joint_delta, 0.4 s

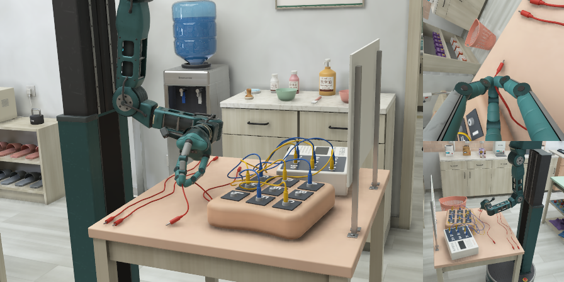R joints -9 -15 94 -91 -96 -79, 283 -194 98, 5 -79 -62, -4 61 -79, 0, tips 0 -7 154, 6 3 154, -7 4 155. Torso joints 795. Base. Camera 912 -1449 552, -39 89 -24, 92 39 -4

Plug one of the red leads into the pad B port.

R390544375553387587514t500517490i479488485m523487485 B500500500
